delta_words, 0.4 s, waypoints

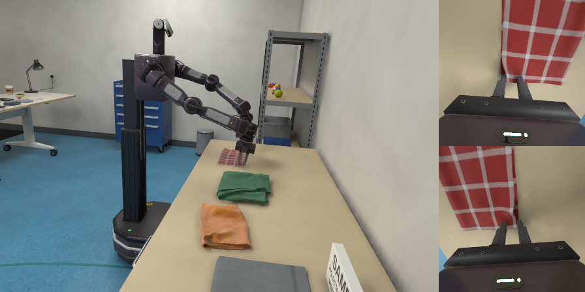R 166 596 1634, -13 99 2, 98 13 -14, 23. L 192 595 1916, -4 100 1, -99 -4 15, 23. Base. Camera 1417, 2 29 96, 100 -6 0

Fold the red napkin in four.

R right 8 up 3 near 1 tipnear 1 tipright 3 open 12 L right 9 up 4 near 1 tipnear 1 tipright 4 open 12 B500500500
